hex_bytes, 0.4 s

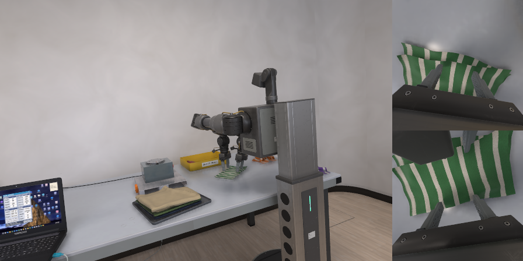R 266 508 1638, -19 97 12, 53 0 85, 70. L 174 509 1697, 0 100 0, 53 0 85, 69. Base. Camera 545, -1 12 99, 99 11 0

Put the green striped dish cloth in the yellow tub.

7FB80A8A18008008005C37D08038A88008008005EA800800800
